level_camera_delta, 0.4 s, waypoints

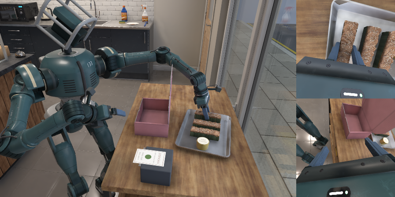R -154 490 729, 41 58 70, 89 -43 -16, 110. L 312 623 954, 32 94 -12, -37 1 -93, 35. Base. Camera 662, 0 48 88, 100 0 0

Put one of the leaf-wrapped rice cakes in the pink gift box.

R499500500 L487410491499502496498 B500500500
